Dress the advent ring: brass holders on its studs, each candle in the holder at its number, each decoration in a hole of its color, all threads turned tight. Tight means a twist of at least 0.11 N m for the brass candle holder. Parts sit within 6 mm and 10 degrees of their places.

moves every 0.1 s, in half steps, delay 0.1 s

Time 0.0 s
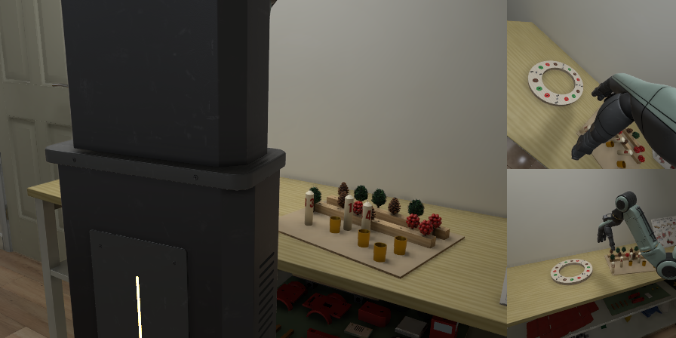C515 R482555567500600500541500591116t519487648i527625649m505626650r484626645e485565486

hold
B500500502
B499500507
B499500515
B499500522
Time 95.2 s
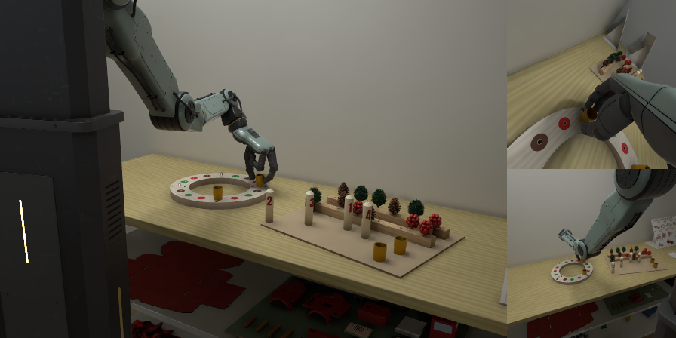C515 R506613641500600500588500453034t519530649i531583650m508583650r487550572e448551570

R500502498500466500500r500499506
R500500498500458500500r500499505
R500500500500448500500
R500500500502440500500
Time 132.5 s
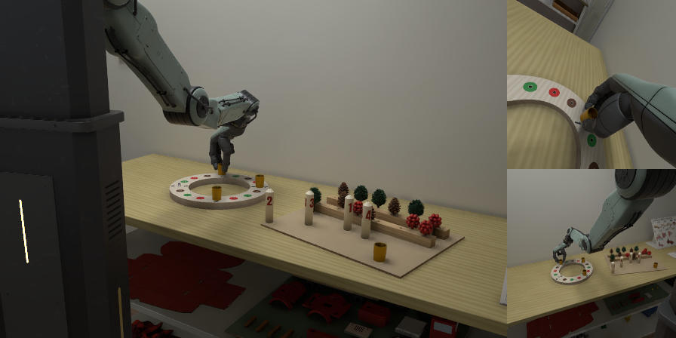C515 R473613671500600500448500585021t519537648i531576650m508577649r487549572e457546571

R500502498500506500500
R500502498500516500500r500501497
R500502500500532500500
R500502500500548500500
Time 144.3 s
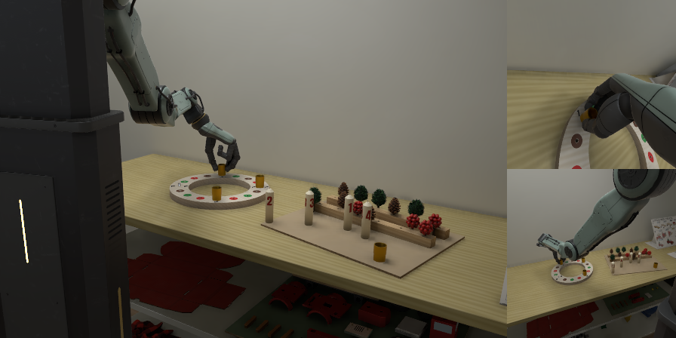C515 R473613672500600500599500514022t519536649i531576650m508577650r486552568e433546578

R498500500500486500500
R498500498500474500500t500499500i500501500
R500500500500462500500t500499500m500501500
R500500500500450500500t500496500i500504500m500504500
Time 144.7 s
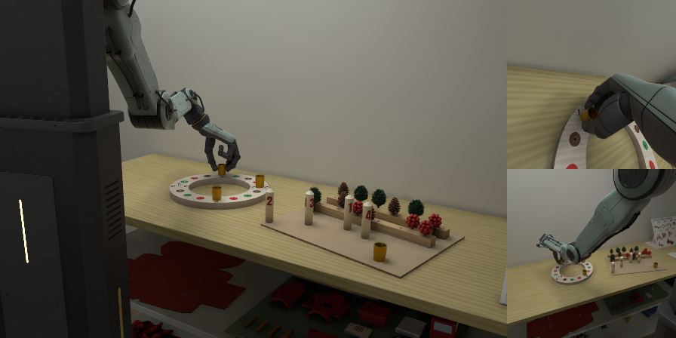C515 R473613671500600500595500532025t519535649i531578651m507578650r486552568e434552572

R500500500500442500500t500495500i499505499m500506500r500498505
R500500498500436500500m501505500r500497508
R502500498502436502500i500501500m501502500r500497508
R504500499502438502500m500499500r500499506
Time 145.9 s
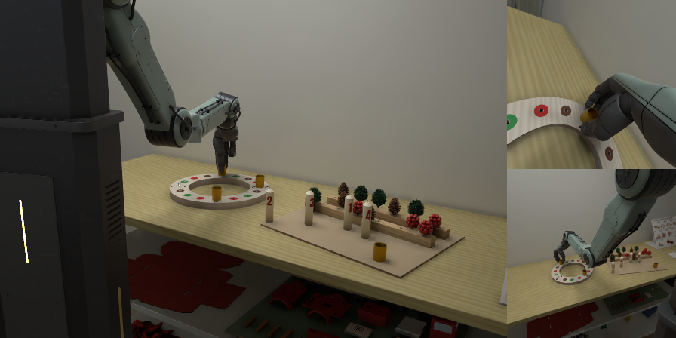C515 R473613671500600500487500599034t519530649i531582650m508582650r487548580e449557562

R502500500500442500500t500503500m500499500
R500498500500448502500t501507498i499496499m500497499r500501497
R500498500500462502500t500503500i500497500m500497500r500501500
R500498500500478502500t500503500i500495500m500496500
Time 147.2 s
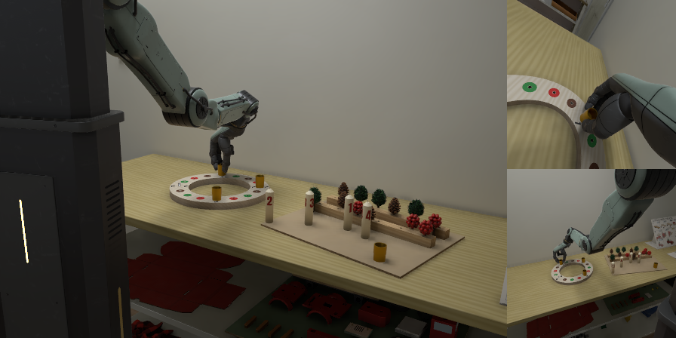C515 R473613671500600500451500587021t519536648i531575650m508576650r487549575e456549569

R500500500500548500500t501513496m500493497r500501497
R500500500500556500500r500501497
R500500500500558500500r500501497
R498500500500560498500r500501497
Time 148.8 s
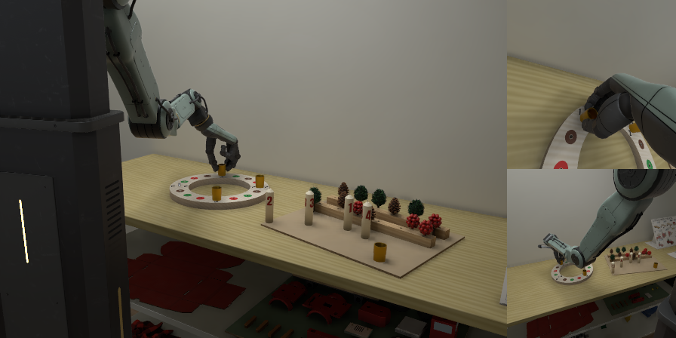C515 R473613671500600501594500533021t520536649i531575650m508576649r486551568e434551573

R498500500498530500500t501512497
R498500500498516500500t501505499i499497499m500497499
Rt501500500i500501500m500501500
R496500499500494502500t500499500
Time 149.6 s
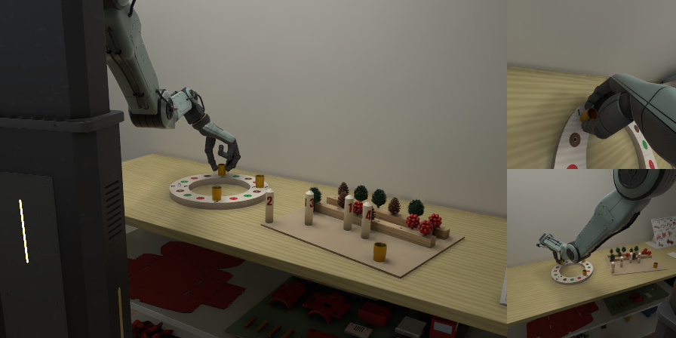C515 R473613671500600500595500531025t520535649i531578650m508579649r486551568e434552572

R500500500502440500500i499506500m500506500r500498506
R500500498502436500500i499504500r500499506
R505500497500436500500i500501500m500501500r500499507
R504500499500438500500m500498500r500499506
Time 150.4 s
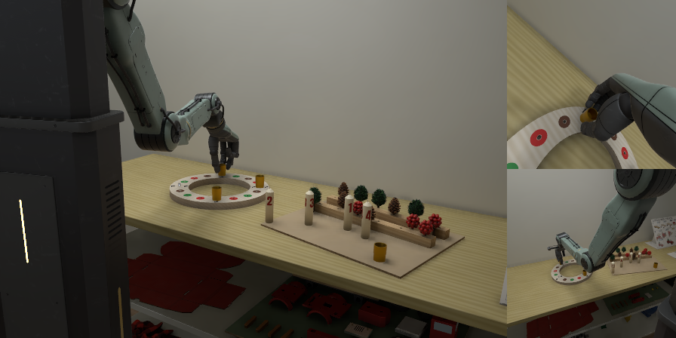C515 R473613671500600500534500594034t520530649i531583650m508582649r487549579e443561559

R502500500500440500500
R502500500500440500500
R502502498500440502500
R502498500500440502500t500503500i500497500m500498501
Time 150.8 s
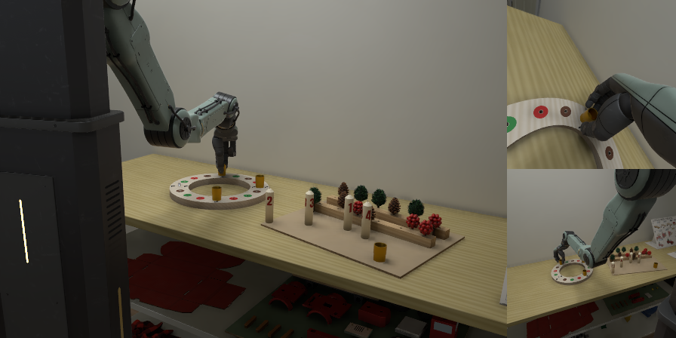C515 R473613671501600500488500599034t520530649i531583650m508582649r487549579e450556563

R502500500500444502500t500504499i499497499m500499500
R502498500500452502500t500501500i500498500
R500498498500468502500t500502500i500496500m500497500
R500498500500482502500t499503500i500496500m500495500
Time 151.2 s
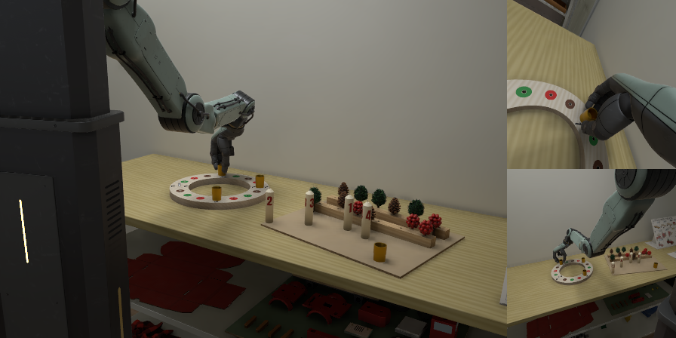C515 R474613671500600500452500587029t520532648i531580650m508581650r487549579e456548570

Ri500494500
Rt500504500i500495500m500495500
Rt500499500i500499500m499500500
Rt500505499i499498499m500498499r500500499
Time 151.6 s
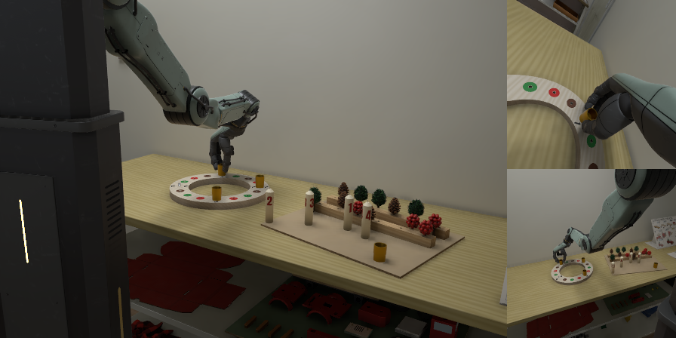C515 R473613671499600500447499585024t520534649i531576651m508576650r487549579e457546571

R500502498500504500500t501511497i499495498m500495498r500500497
R500502498500512500500t501515496i499493497m500493497r500500496
R500500500500524500500
R500500500500540498500t502514497i499492498m499492498r500500497
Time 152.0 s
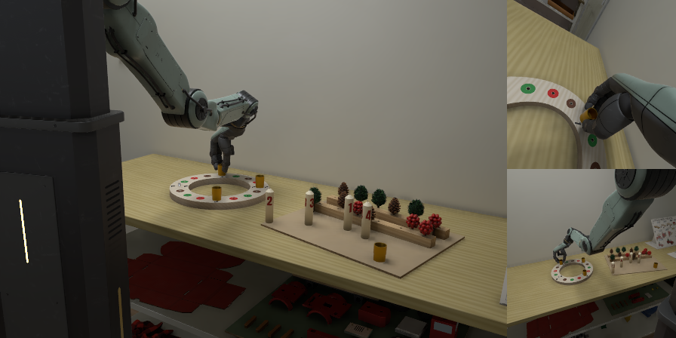C515 R473613671499600500456500590021t519536648i531575649m508576649r487549576e455549568

R498500500500552498500t502509498i499494499m500495499r500500497
R498500500500558500500t502510498r500500497
R498500500500560500500t502512497i499493498m500494497r500501497
R498502500500558500500t502513497m499493497r500501497
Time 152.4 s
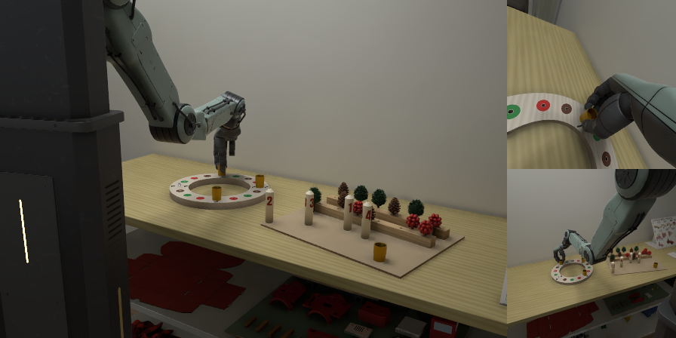C515 R473613671500600500497500600021t519536648i531575650m508576650r487549572e448558561

R498502500500558500500t502514496i498492498r500501497
R498500500498558498500r500501497
R496500499498558498500r500501498
R498500500500558500500
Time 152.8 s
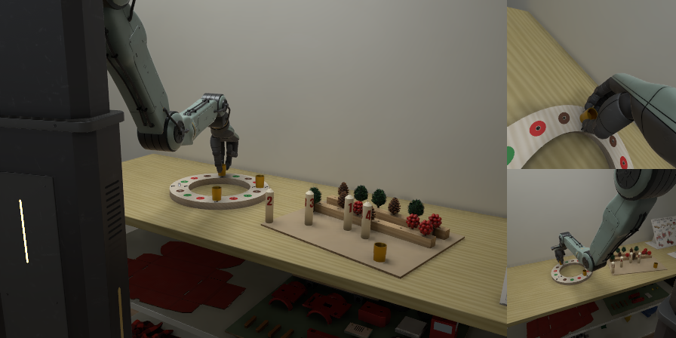C515 R473613671500600500540500592021t519536648i531575650m508576650r487550568e441561559

R498500500500558500500
R496500499498560500500
R498500502498562500500
R498500502498564498500
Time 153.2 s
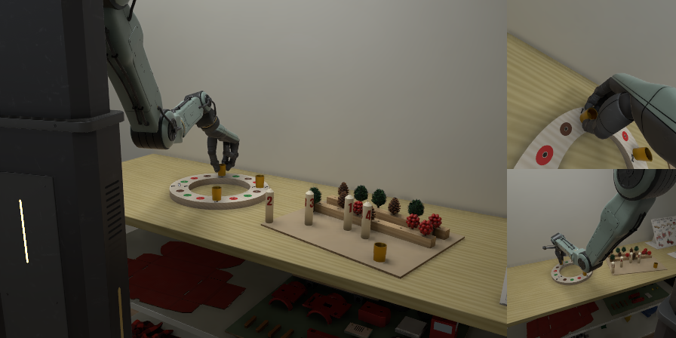C515 R473613671499600501576500565021t519536648i531575650m507576650r487551568e437559563

R498500502498564498500
R498500502498560500500
R498500502498552500500
R498500500496538499500
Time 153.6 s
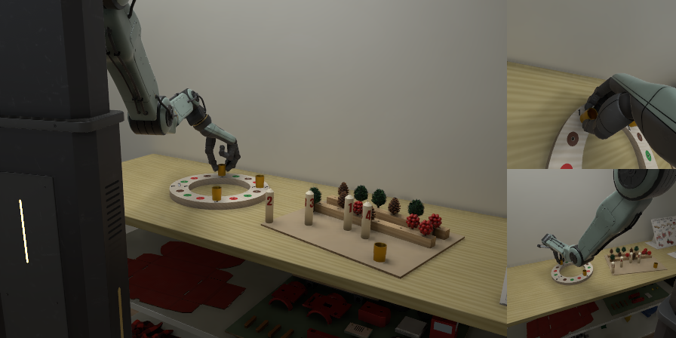C515 R473613672500600501597499525021t519536648i530575650m507576650r487551568e434550573

R498500500498524502500t502510497i499494498m500495498r500501500
R498500500498512502500t500503500i500498500m500499500r500501500
Rt500499500i500501500m500501500r500499500
R498500500498490500500r500499500
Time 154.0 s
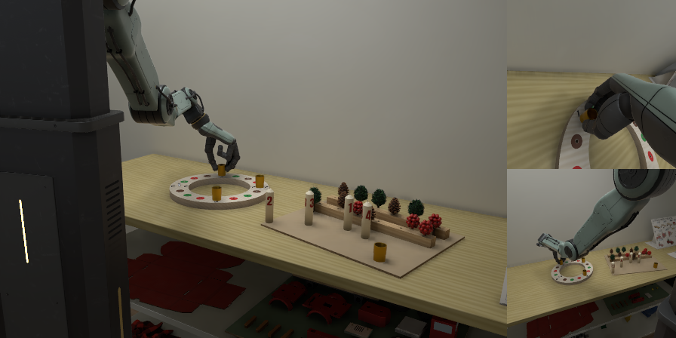C515 R473613671500600500599500514023t518535649i531576651m508577650r487551568e433546578

R498500500500476500500t500499500i500501500m500501500
R498500500500464500500t500499500
R500500498500456500500t500497500i500503500m500503500
R502500498500444500500t500496500i499506499m500505499r500499504
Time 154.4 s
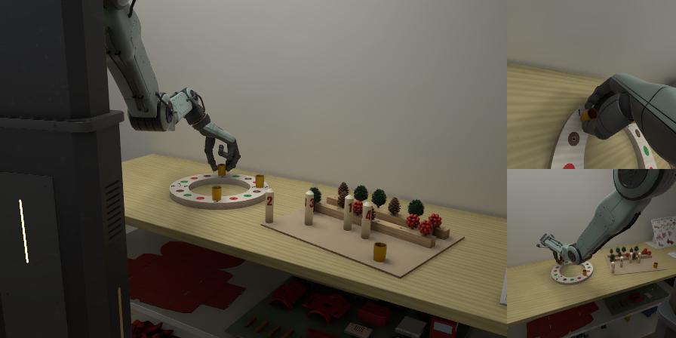C515 R473613671500600500592500538027t518533648i531578651m507579650r487550568e434553571

R502500498500436500500t501497500r500499506
R502500498502436500500i500502500m501502500r500499507
R502500498502438502500t501499500r500499507
R502500500502440502500r500499505
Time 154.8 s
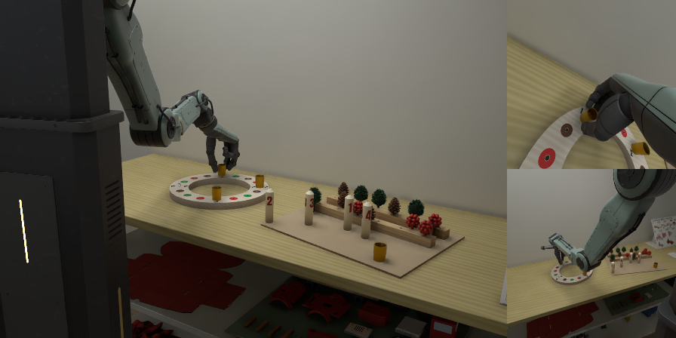C515 R473613671500600500564500577034t519531648i530583650m508583650r487549576e438560561

R502500500502440500500r500500503
R502500500500440500500r500500502
R502500498500442502500
R502500498502442502500
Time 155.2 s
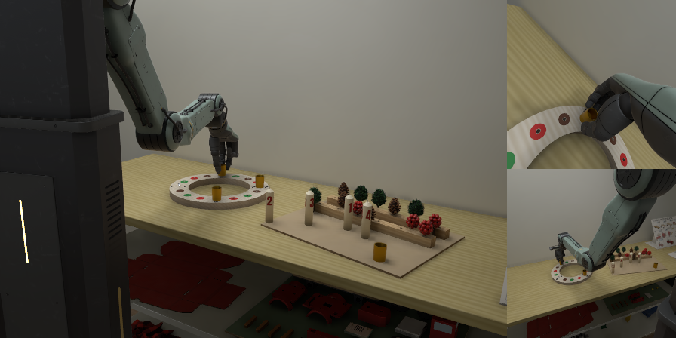C515 R473613671501600500524500597034t519530648i531582650m508583650r487548580e443560559

R502500500502440502500
R502500500500440502500
R502500500500440502500i500498499m500499500
R502500500500442502500
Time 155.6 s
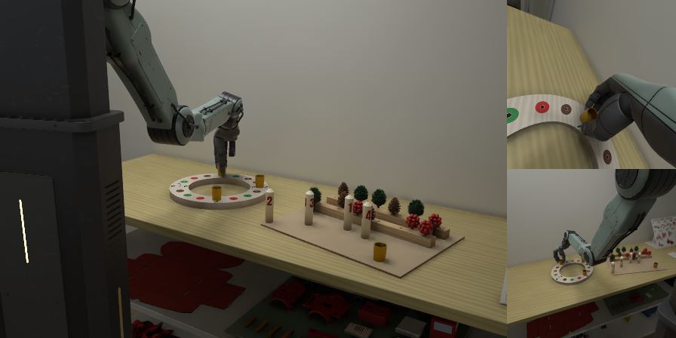C515 R473613671500600500478500598033t519530648i531582650m508583650r487548580e451555563

R500498500500444502500t500505499i500497499m500498499r500500499
R500498500500458500500t500502500i500499500m500498500r500500501
R500498500500474500500t500503500i500497500m500496500r500500501
R500500498500488502500t500502501i500497501m500496501r500500501
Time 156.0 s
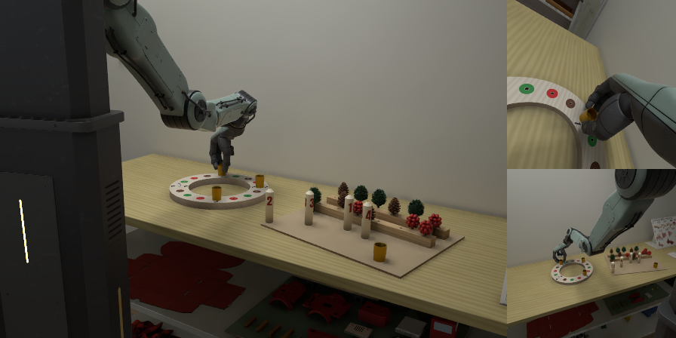C515 R473613671500600501449500586028t519533648i530579649m508580649r487548580e456547570

Rt500503500m500496500
Rt500504500i500496500m500495500r500500499
R500500500t500499500i500494500m500499500
Rt500504499i500497499m500498499
R500502500498506500500t501511497i499496498m499495497r500500497
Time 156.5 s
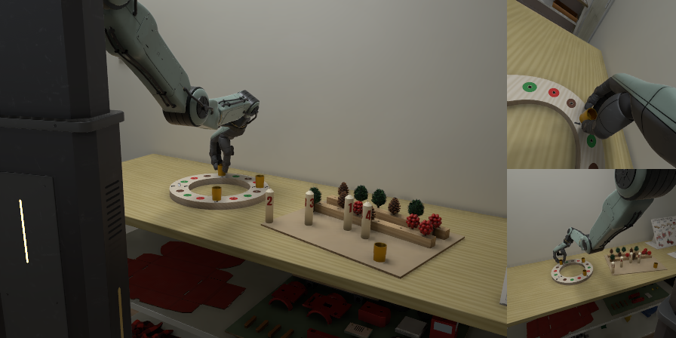C515 R473613671499600501448499585023t519534649i531575651m508577650r487548580e457547571

R500502498498516500500t501514497i499495498m499494498r500500496
R500500498500530500500t501510498i499496499m500496499
R500500500500544498500t502510498i499495499r500500497
R498500500500554498500t502510497i499494498m500495498r500500497
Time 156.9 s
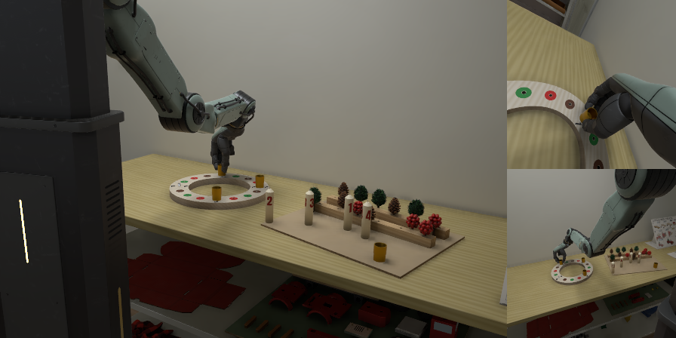C515 R473613671500600500467500594021t519536648i531576650m508576650r487548575e453552566

R498500500500560500500t502512497i499493498m500494498r500500497
R498500500500560500500t502513496i499492498m500493497r500501497
R498500500500560498500r500501497
R498500500500558498500r500501497
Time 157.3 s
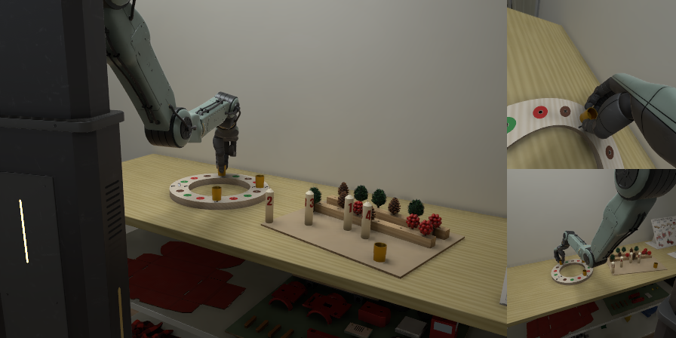C515 R473613671500600500512500599021t519536648i531576650m508576650r487549571e445559560

R498500500500558500500r500501497
R496500501500558500500
R496500501498558498500
R498500502498558498500r500502499
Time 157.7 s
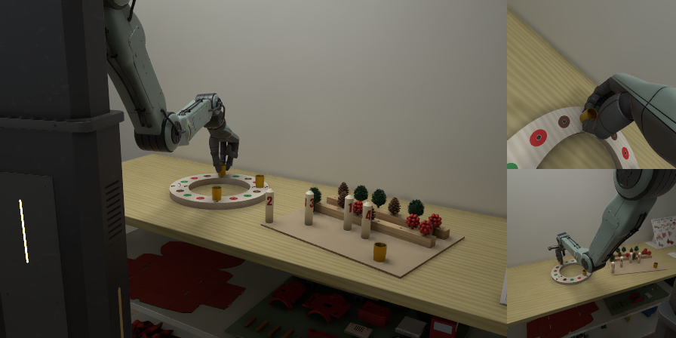C515 R473613671500600501554500584021t519536648i531575650m509576649r487550568e439561560

R498500502498560500500
R498500502498562500500
R498500502498564500500
R498498502498564500500
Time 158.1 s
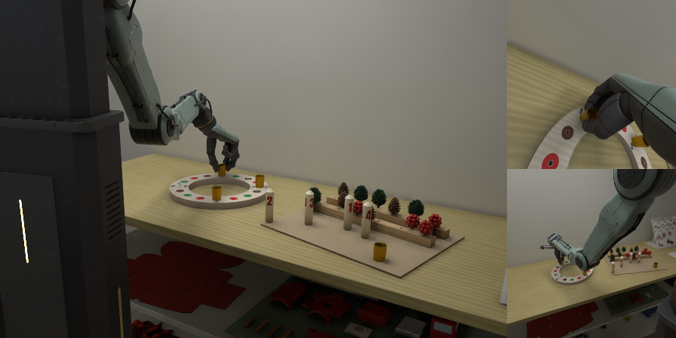C515 R473613671499600501586500551021t519536648i531575650m509576649r487552568e435556567

R498500502498558500500
R496500501498546500500
R498498502498532500500
R498498502498520500500t502507499i499496499m500497499
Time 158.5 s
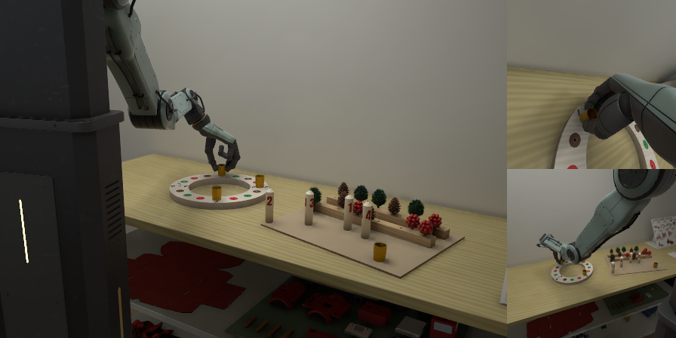C515 R473613671500600501598500518021t519536648i531575650m509576649r487552568e434548576

R498500502498510500500t501500500i500499500m500499500
R498500502498498500500t500499500i500501500m500501500
R498500500500484500500
R500500500500470502500t500499500i500501500m500501500
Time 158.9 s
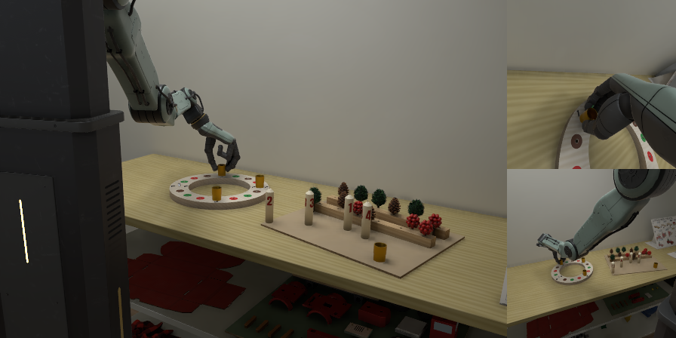C515 R473613671500600500598499518024t518534648i531577650m508578650r487552568e433548576

R500500498500460502500i500501500
R500500498500450500500t500496500i500504500m500504500
R500500498500440500500
R500500500500436500500t500498500r500500501
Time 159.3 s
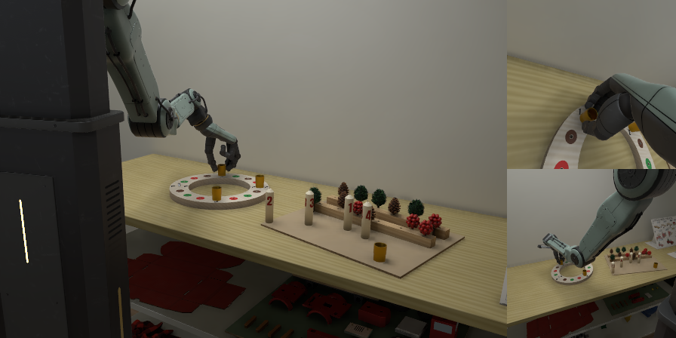C515 R473613671500600500585500553031t518531648i531580650m509581650r487552568e435556567

R502500498502438500500t501499500i500502500r500498505
R502502498502438500500r500499506
R502502498500440500500r500499506
R502500500500440502500r500499506
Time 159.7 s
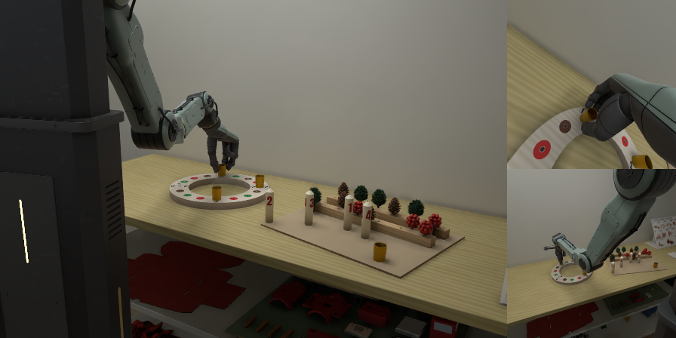C515 R473613671501600500546500589033t519531648i531582650m509582650r487550574e440561560

R500500500502440502500r500498505
R502500500502442502500r500498504
R502500498500442502500
R502498500500440502500
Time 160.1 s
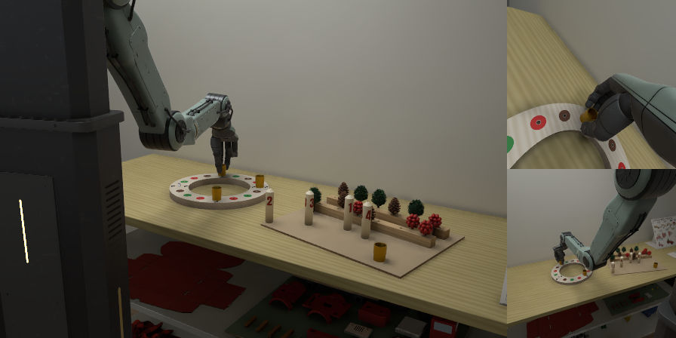C515 R473613671500600500509500600033t519531648i531582650m509582650r487548579e446559560

R500500500500438502500
R502500500500440502500t500501501i499498500m500498500
R502500500500442502500t500502500i499497500
R500500500500450502500t501500500i500498500m500499500
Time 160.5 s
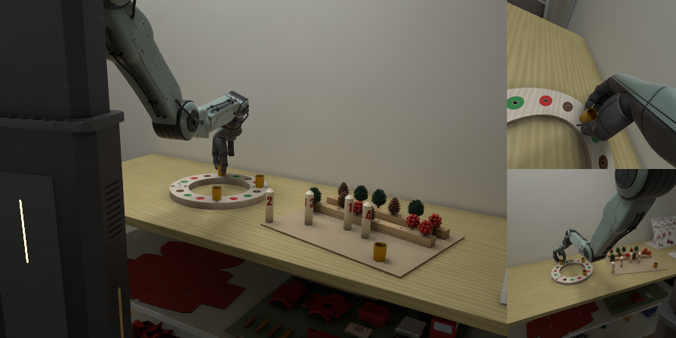C515 R473613671500600500459500591030t519532649i530580650m509580650r487548579e454552567

R500500498500466500500t500503500i500496500m500497500
R500498498500480500500t500504500i500494500m500495500
R500498498500490502500i500494500m500495500
Rt500505500i500498500m500499500
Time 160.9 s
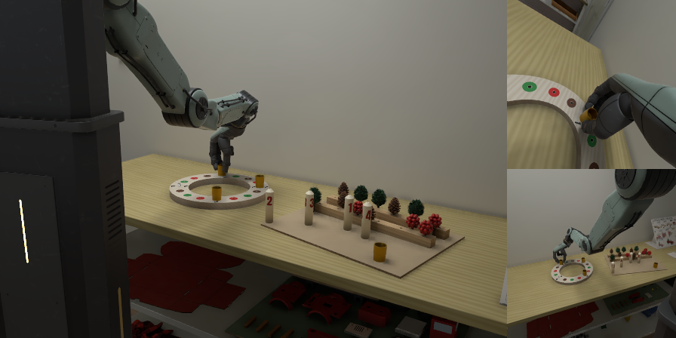C515 R473613671500600501447499585024t520534649i531576651m509577650r487548579e457547571

R500500500t500504499i500496499m500498499
Rt501510498i499494498m499495498r500501497
R500500500500504500500t501515496i498491497m499492497r500500496
R500500500500510500500
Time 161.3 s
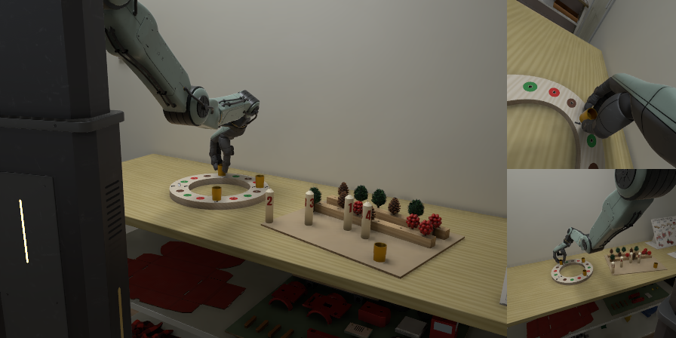C515 R473613671499600500448499585021t520536649i531575650m508576650r487549577e457547571

R500500500500520498500t501516495i499490497m500492497r500500497
R500500500500536498500r500500497
R500500500500550500500r500500497
R498500500500558500500t502515496r500501497
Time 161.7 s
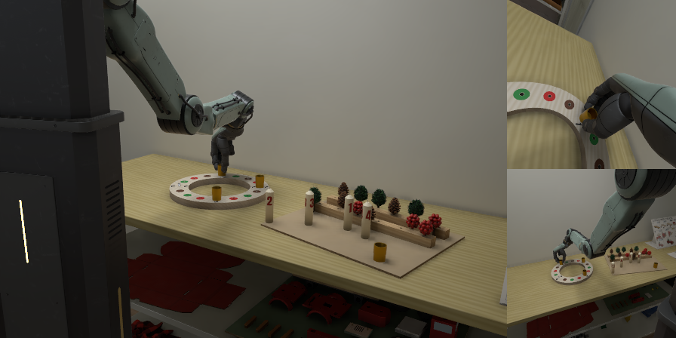C515 R473613671500600500471500596020t519536648i532575650m508575650r487548573e452553565

R498500500500560500500r500501497
R498500500500560500500
R500500500500558500500r500501497
R498500500500558498500
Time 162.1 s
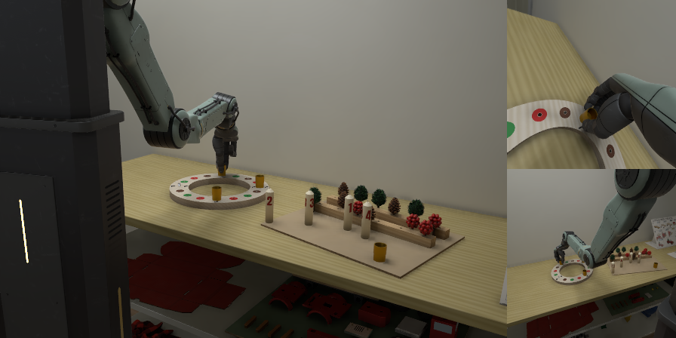C515 R473613671499600500516500599020t519536648i532574650m508575650r487550570e445560559

R498500500498558498500
R498500500498558500500r500502499
R498500500500558500500
R498500500500560500500
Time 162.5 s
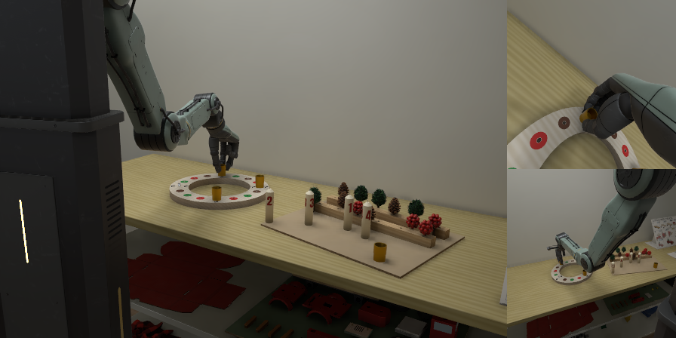C515 R473613671499600501557500582020t519536648i532574650m508575650r487552568e439560560

R496500501498560500500
R496500501498562500500
R498500502498566500500
R498498502498562500500t504516496
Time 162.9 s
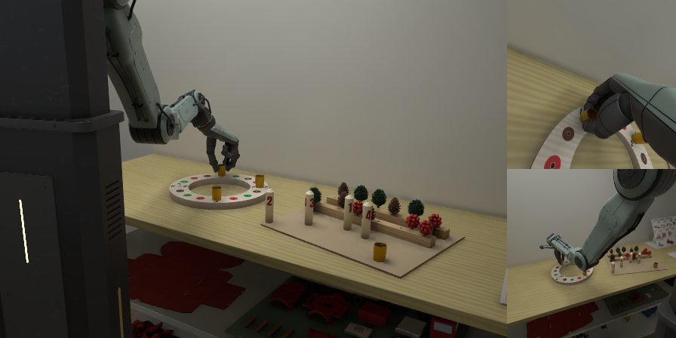C515 R473613671499600501588500547020t519536648i532574650m508575650r487552567e435555568

R498498500498556500500
R498498502498542500500
R498498502498526500500t503513497i498493498m500494498
R498498500498514500500t501505499i499497499m500498499
